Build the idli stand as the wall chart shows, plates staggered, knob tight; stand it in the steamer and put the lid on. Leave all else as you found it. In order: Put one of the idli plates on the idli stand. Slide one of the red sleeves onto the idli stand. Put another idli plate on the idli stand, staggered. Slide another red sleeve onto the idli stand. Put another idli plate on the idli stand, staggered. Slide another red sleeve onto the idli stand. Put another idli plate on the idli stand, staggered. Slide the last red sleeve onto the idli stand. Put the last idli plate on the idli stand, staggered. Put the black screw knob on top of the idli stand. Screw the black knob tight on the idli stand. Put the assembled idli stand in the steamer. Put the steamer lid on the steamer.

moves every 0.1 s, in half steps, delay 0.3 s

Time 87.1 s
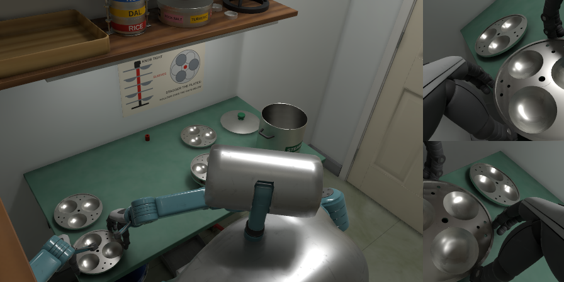C538 R444753446489599490435500576071t514503624i521590625m504589625e536706456 L414753423513599508557499418071t514496625i521410625m504411626e412682330

R580462542500496500500t506504500e577488553 L590460548500498500500t503493500i501505500m500500501
R581462544e581486548 L594460547500498500500t504499500i501501500m500498500
R583460544498496501500i501498500e583482544 L595460549t504501500i501500500m500497500
R583462544e586480538 L595462549502498499500t504502500i501499500
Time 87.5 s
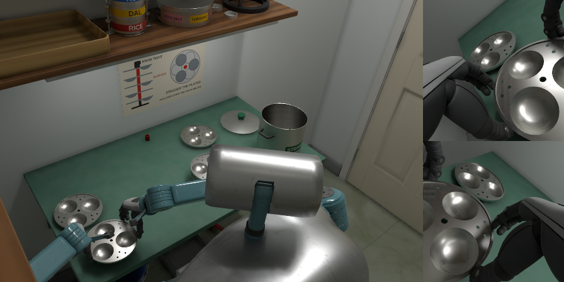C538 R457745454488599490434500575071t514503624i522590626m504589625e550704467 L427745431513599509558500419059t511489624i520415625m504415625e412681340

R583460544i500498500e587476531 L595462549t504502500
R582462543499496498500i500498500e587472526 L594460547502498499500t504502500m500499500
R582462543t507505501 L594460547i501499500
R583462544500498500500 L594462547500498500500t504502500
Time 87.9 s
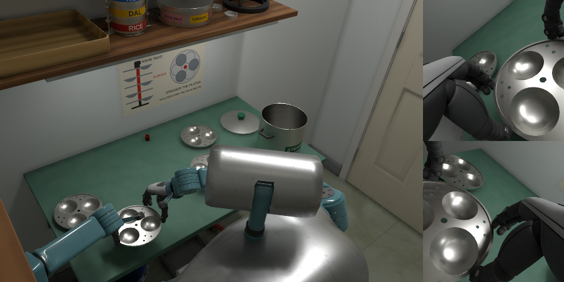C538 R475738464488599490432499574071t514503624i522589626m504589625e569700475 L446738440512599509560500420063t511491624i520413625m504413625e415680357

R583460544500498500500 L594462547t504501501e551484588
R583460544498496501500 L594460547502498499500e555480584
R583460544 L593460546e562482580
R583462544500498500500t508505500i500498500 L593462546501498497500t505501500m500499500e569482576
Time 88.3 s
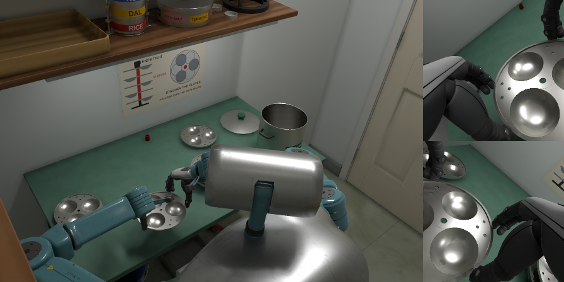C538 R493730474489599490431499572070t514504625i522589626m504589625e589693478 L465730450512599509561500421066t511493624i520412625m504412625e424678375

R581462544500498500500 L593460546499496498500
R580462542 L590462545
R576464539498498501500 L587464542502498499500
R559472531 L570472533
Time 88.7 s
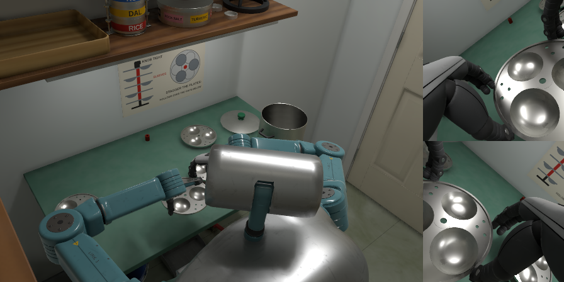C538 R512722484489599490429500571070t514504625i521589626m504589625e609685475 L483722459512599509563499422068t511494624i520411625m504412625e438674391

R537480520500498500500i500499500 L548480523
R516490507 L526490513
hold
R498498497t508504500
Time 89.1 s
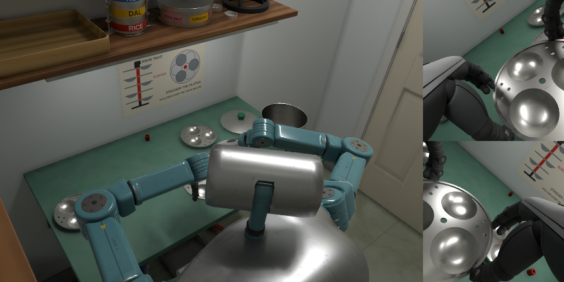C538 R526716492489599489428500569069t514504624i521589625m504589625e622679470 L499716467512599509564499424068t511495624i520411625m504411625e451672400

hold
B500499500
B500491500
Rt509504501 B501476500
R500500500i500499500 B501461499
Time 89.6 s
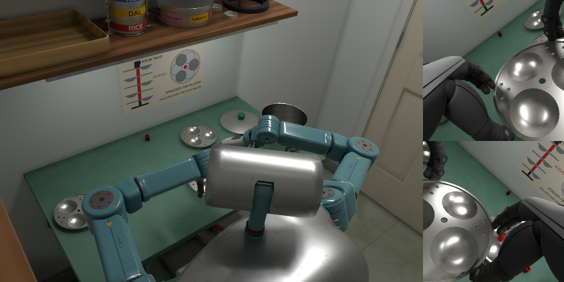C538 R528715493489599489428500569069t515504624i521589625m504589625e622678470 L500715468512599510564500423069t511495624i520411625m504411625e452672400

B501452499
Rt508505500 B501449499
B501453500
B500463500
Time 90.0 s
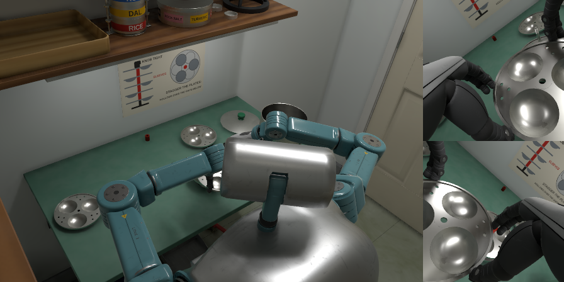C538 R540715503490599489428500569070t515504625i521589625m504589625e634678479 L512715478512599510564500423069t511495624i520411625m504411625e464672410

Ri501500500 B500479500
hold
hold
hold
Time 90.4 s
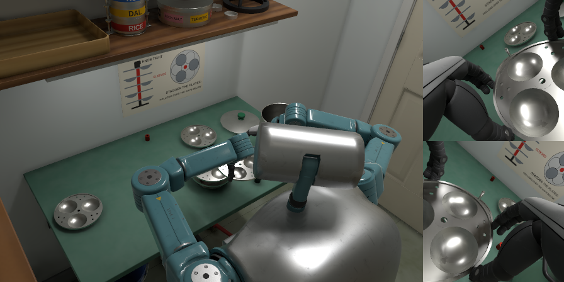C538 R554715514489599489428500569069t515504624i521589625m504589625e648678490 L526715489512599509564500423069t511495624i520411625m504411625e477672421

hold
hold
Ri500499500
hold
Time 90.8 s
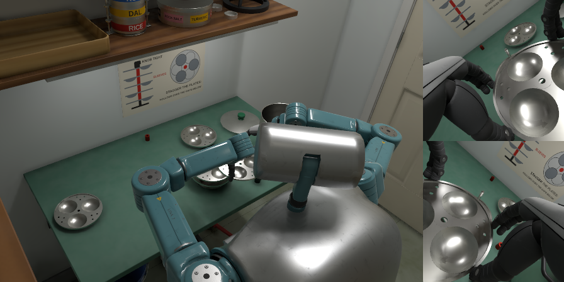C538 R553715513489599489428500569069t515505624i521590625m504589625e647678489 L525715488512599510564500423069t511495624i520411625m504411625e476672420

hold
R486498508498502501500 L495498512
R474496519 L483496526500502500500
R460496535498504501500 L466494545
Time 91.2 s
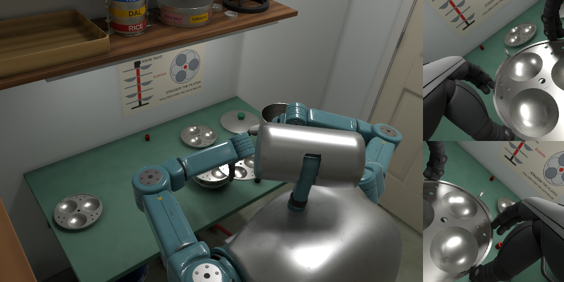C538 R553715513489599489428500569069t515505624i521589625m504589625e647678489 L525715488512599510564500423069t511495624i520411625m504411625e476672420

R449494548 L454494556500504500500
R442496556501504502500t508504501 L451494563
R441496557 L451496563
R442498556 L453498562e516494507
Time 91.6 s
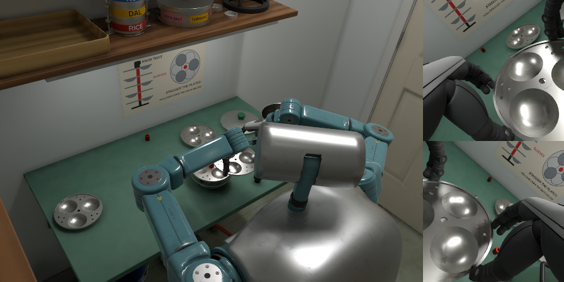C538 R546714521489599488429500570069t515505624i521589625m504589625e639681494 L518714496512599509563499423069t511495624i520411625m504411625e476672420

R445498553t508504500 L455500558503502501500e519492510
R453502543 L463500549
R463506533 L474504538
R476512518t507503500 L486512524
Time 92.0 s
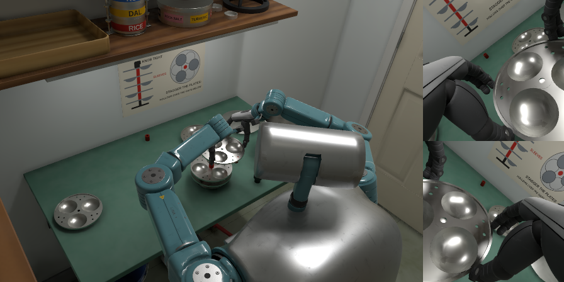C538 R535714533489599489429500571069t515505625i521589625m504589625e624684499 L506714509511599508563499422069t511495624i520411625m504411625e479671422

R486514508 L496516514
R491514501 L503514505
R495510499 L505510501
R495506496
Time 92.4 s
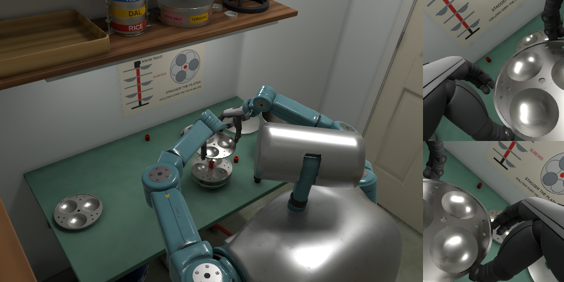C538 R530716539489599489429500571069t516505624i521589625m504589625e618685500 L501716514511599509563500422069t511495624i520411625m504411625e482672423

hold
hold
hold
L504500502
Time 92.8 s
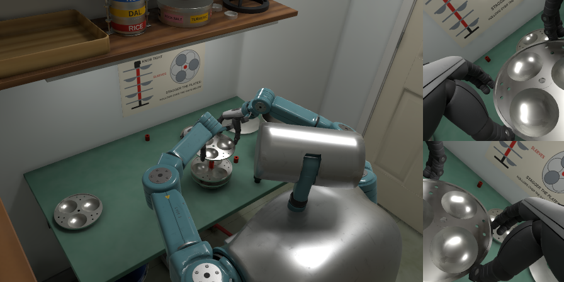C538 R530718539489599489429500571069t516504624i521589625m504589625e618686499 L501718514511599509563500422069t511495624i520411625m504411625e482673423

R494502497 L504502502
R494504497t506503500 L505506501
R495506496 L505508501
R495506496 L505508501
R496506498
L505502501
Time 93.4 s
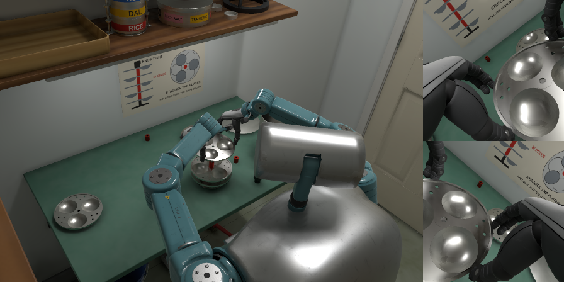C538 R529719539489599489429500571069t516504624i521589625m504589625e618686499 L501719514511599509563500422069t511495624i520411625m504411625e482674423

hold
hold
hold
R495510496i499500501 L505508501
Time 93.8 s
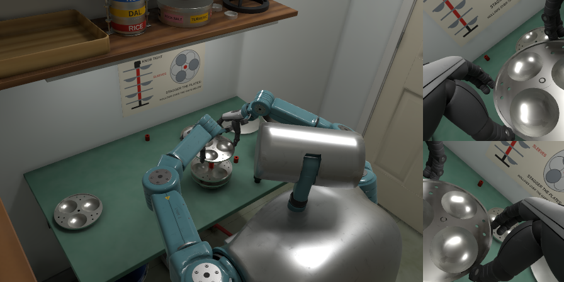C538 R529720539489599489429499571069t516504624i521589625m504589625e618687499 L501720514511599509563500422069t511495624i520411625m504411625e482674423

R495524496 L505522501
R495540496t506502500e501508497 L506538503
R495548496i500500499 L507550500
R496552498i501500499 L507554500
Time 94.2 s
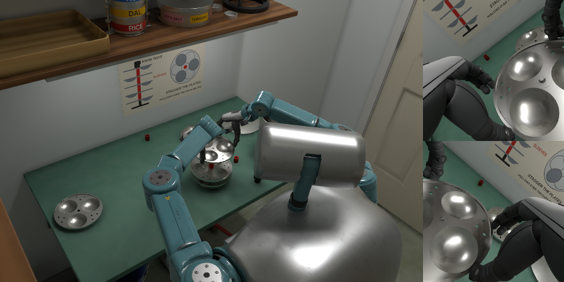C538 R529723539489599489429500571070t516505624i521590626m504589625e618688499 L501722515511599509562500422069t511495624i520411625m504411625e482675423

R495552496t506503501 L505552501
R495538496 L505538501
R497524495t506501501i500502500m500502500 L505524501
R498512497t506500500i500503500m500503500 L504512500t504501501i501500501m500499501
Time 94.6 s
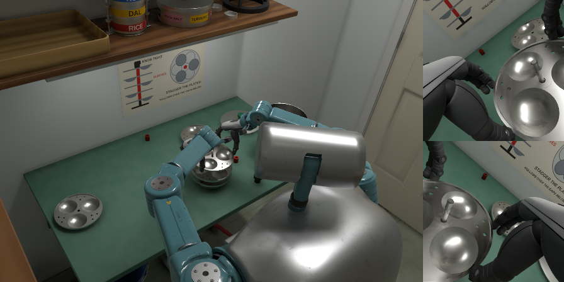C538 R529733539489599489429500571070t515504624i521589625m504589625e619691498 L501733515511599509563500422069t511495624i520411625m504411625e483681422

R500506500 L503506498t504502501i501498501m500498501
R506502506t505500500i500501500 L497502495t504503500i501498500m500497500
R510500510 L490500490i501498500
R510500510t502500500 L487498489499500498500t503502500
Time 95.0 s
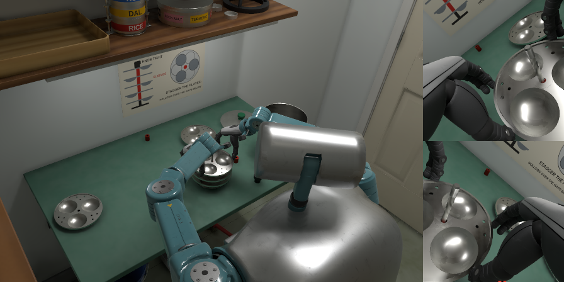C538 R530737539489599489429499571074t516503624i521592625m504591625e619692497 L501737514511599509562500422071t512496624i520410626m504410626e483683422

R509500508t497499500 L489500493t501501500
Rt496499500 L495500496
Rt496499500
hold
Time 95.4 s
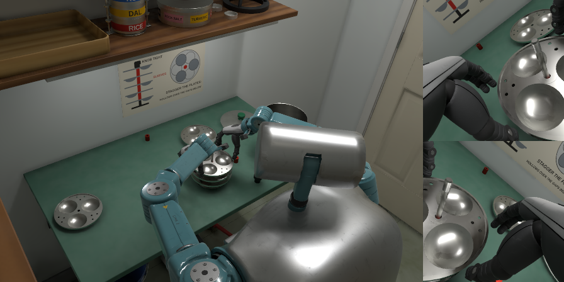C538 R532737541488599489430499571074t520503625i521592625m504592625e620692497 L499737512512599509562500422076t516498624i521408626m504408625e480684421

hold
R507502505501504497500t499505500i500494500m500495500 L496494498501506502500t500498500e489490497
R516506512502510496500t499511500i500488500m500489500 L490486494499512503500t500490500i500505500m500503500
R528512521505518493500t499511500i500487500m500488500 L481476490498520504500t500498500i500501500m500502500
R537518527507526489500t500511500i500488500m500488500 L477468488499526505500t500493500i500504500m500503500
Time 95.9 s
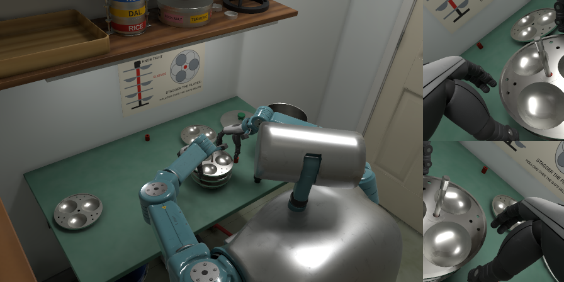C538 R532737541488599489430500571075t516502625i521592625m504592625e620692497 L499737512512599509562500421076t516498624i521408626m504408625e479683420

R540518530509528488500t500510500i500489500m500489500 L474462487499530505500t499503500i499500500m500501500
R539518528509526488500t500509500i500495500m500495500 L473460485497532506500
R532514523507522489500t500502500i500496500m500495500 L472460484497534506500i500499500
R521510516505514493500t500503500 L472460484497534506500t500502500
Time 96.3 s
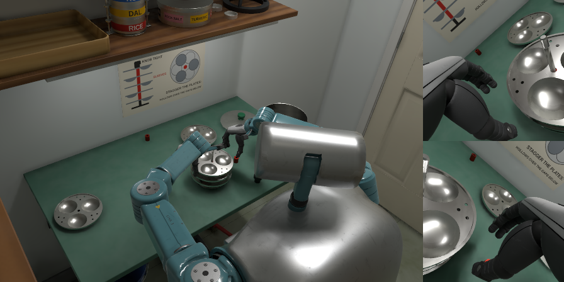C538 R539740546493600495442500581048t515514625i521577625m504578626e622692497 L495731510510599507548501412067t516492624i521411626m504410625e472679417

R508504507502506496500t500503499i500497499m500498499 L472462484497534506500
Rt501514497i500490498m500495498 L473462485497532506500
Rt500503500i500499500m500499500 L473462485499532505500
Rt501509498i500495499m500497499 L476464486499530505500e480478486
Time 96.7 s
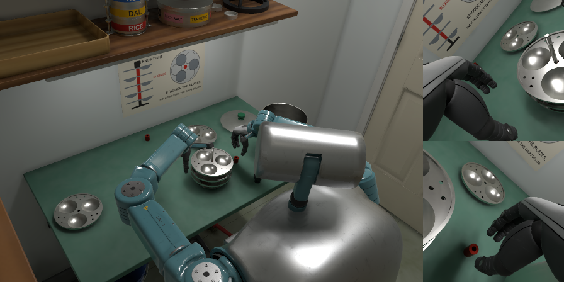C538 R545743551500600500453500588037t515520625i521572625m504572626e622693497 L488723506505600502525501403070t515495624i521411626m504411625e464675412

Rt499494501i500505501m500502501 L481472490499524505500
L487482494498514504500
L494492497498506501500
Rt500497501
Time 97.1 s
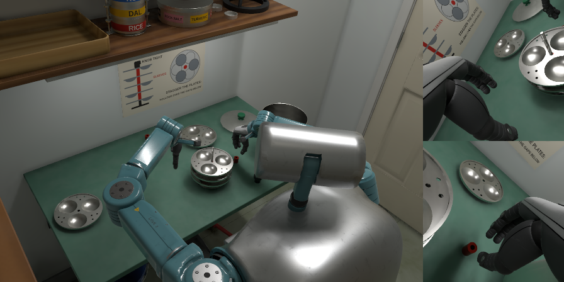C538 R545743551500600500453500588024t516529623i521567624m504569624e622693497 L483714503501600501502501400070t515496624i521411626m504411625e460671409

L500502500500500500500
L500500500
R500502500
R497510502
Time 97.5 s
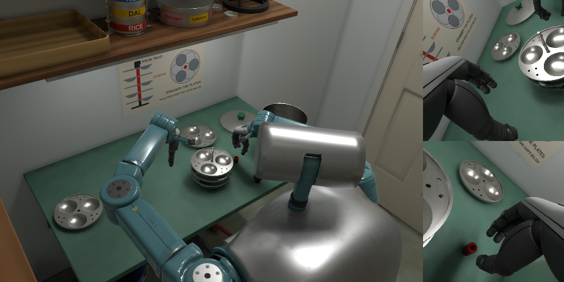C538 R545743551500600500453500588033t515522625i521571625m504571625e622693497 L482713503500600500497500400070t515496624i521411626m504411625e460671409

R495522503
R493536504
R490546503500502500500
R491546501e487512498
R493538500
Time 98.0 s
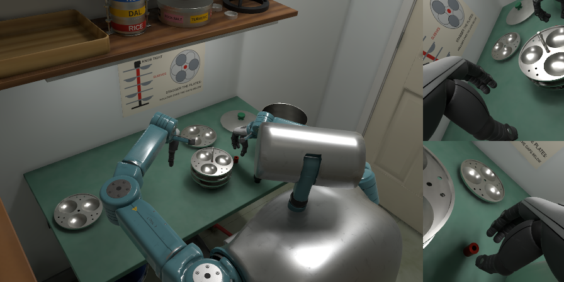C538 R544746552500600500453500588033t515522625i521571625m504571625e621695496 L481713502500600500497500400070t515496624i521411626m504411625e460671409

R498522501
R499514498
hold
hold
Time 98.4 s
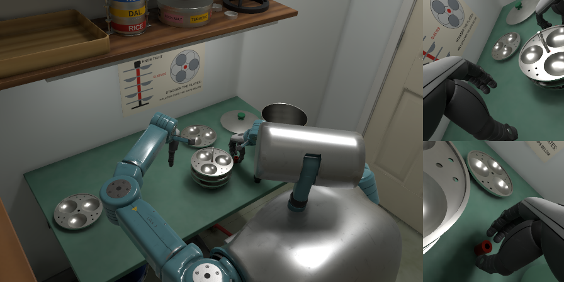C538 R542755552500600500454500589033t515522625i521571625m504571625e618697496 L481713503500600500497500400070t515496624i521411626m504411625e460671409

Rt500504500i500498500m500497500
Rt500506500i500493500m500495500
Rt500506500i500490500
Rt500506500i500496500m500495500
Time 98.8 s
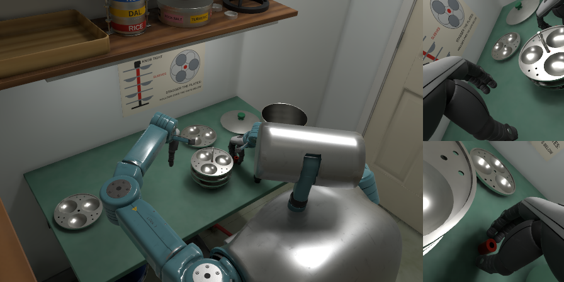C538 R542756552500600500454500589033t515523625i521571625m504571625e618697496 L481713503500600500497500400070t515496624i521411626m504411625e460671409

Rt500505500i500496500m500495500
Rt500502500i500501500m500498500
Rt501509497i500493498m500497499
Rt500502500i500498500m500498500
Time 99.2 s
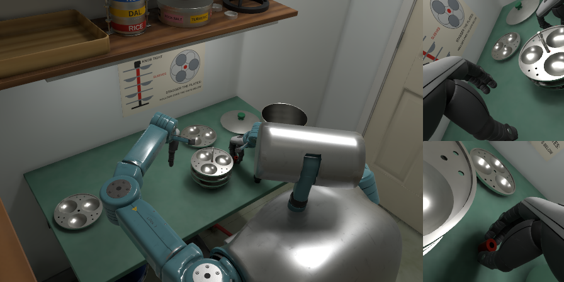C538 R542756552500600500454500589018t515530625i521563625m504564625e618697496 L481713503500600500497500400070t515496624i521411626m504411625e460671409

Rt500507498i500496499m500498499
Rt501514495i499492497m500495498
Rt502520493i499489496m500494498
Rt501515495i499491497m500495498
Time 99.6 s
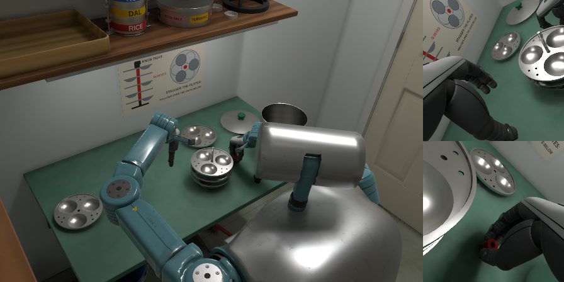C538 R542756552500600500454500589013t515533624i521561625m504562625e618697496 L481713503500600500497500400070t515496624i521411626m504411625e460671409

Ri500491497
Rt501512496
Rt501511496i500492497
R500498500t500509497i499494498m501496498
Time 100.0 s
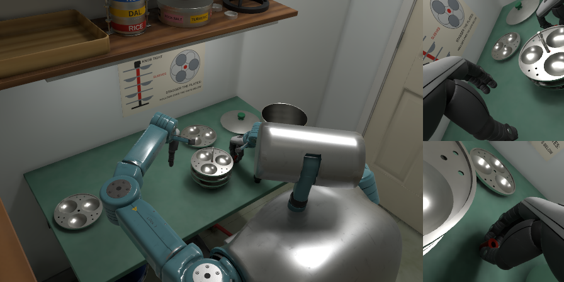C538 R542756552500600500454500589010t516535623i521560625m504562625e618697496 L481713503500600500497500400070t515496624i521411626m504411625e460671409

R500492500t500508498m501496499
R500482500i500495499
R495464496500498500500t501510497 L500502500
R489446488500496500500
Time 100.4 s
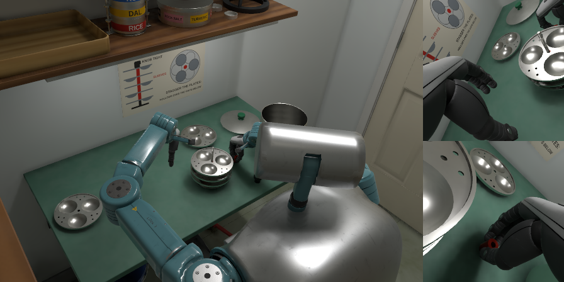C538 R542755552500600500454500589011t515535624i521560624m504562625e618697496 L481713503500600500497500400070t515496624i521411626m504411625e460671409

R482428480500494500500t500507498i499496499m500497499
R475418473500494500500t500503499i499498499m500498499
R470412469500492500500t500502499i499499499m500499499
R468410468500492500500t500501499
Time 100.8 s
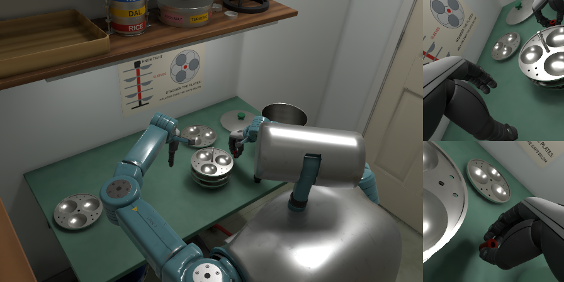C538 R540744549500600500452500588011t515535624i521560625m504562625e619694497 L481713503500600500497500400070t515496624i521411626m504411625e460671409

R468410468500492500500t500503499e479466512
R467412466500492500500t501507498i500497499m500497499e476462511
R463428459499492498500t501512497i500494499m500496499
R454446453497492499500t501515495i500491497m500494498
